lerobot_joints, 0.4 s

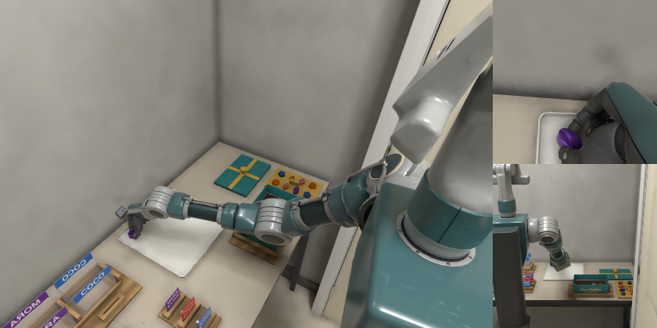R joints 38 10 -20 54 5 -50 52, 728 -165 824, 16 27 -95, 86 -51 0, 8, tips 15 29 125, 16 61 126, 6 44 73, -10 40 65, -21 39 58. Torso joints 787. Base. Camera 170 287 1628, 29 -72 -63, -92 -40 4
{"j1.pos": 37.9, "j2.pos": 10.5, "j3.pos": -20.0, "j4.pos": 54.0, "j5.pos": 5.1, "j6.pos": -49.9, "j7.pos": 51.6, "grip.pos": 9, "thumb_x.pos": 15.2, "thumb_y.pos": 28.9, "thumb_z.pos": 124.6, "index_x.pos": 15.7, "index_y.pos": 60.9, "index_z.pos": 125.5, "middle_x.pos": 6.1, "middle_y.pos": 43.6, "middle_z.pos": 73.2, "ring_x.pos": -9.9, "ring_y.pos": 39.9, "ring_z.pos": 64.6, "little_x.pos": -21.5, "little_y.pos": 39.4, "little_z.pos": 58.3, "t1.pos": 787.0, "forward.pos": 0.0, "left.pos": 0.0, "turn_left.pos": 0.0}

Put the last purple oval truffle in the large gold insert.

{"j1.pos": 35.9, "j2.pos": 12.0, "j3.pos": -18.5, "j4.pos": 59.8, "j5.pos": 3.5, "j6.pos": -54.4, "j7.pos": 54.5, "grip.pos": 0, "thumb_x.pos": 16.3, "thumb_y.pos": 36.5, "thumb_z.pos": 122.5, "index_x.pos": 16.7, "index_y.pos": 54.4, "index_z.pos": 123.8, "middle_x.pos": 6.1, "middle_y.pos": 43.7, "middle_z.pos": 68.9, "ring_x.pos": -9.9, "ring_y.pos": 39.9, "ring_z.pos": 60.4, "little_x.pos": -20.9, "little_y.pos": 39.1, "little_z.pos": 54.4, "t1.pos": 787.1, "forward.pos": 0.0, "left.pos": -0.2, "turn_left.pos": 0.0}
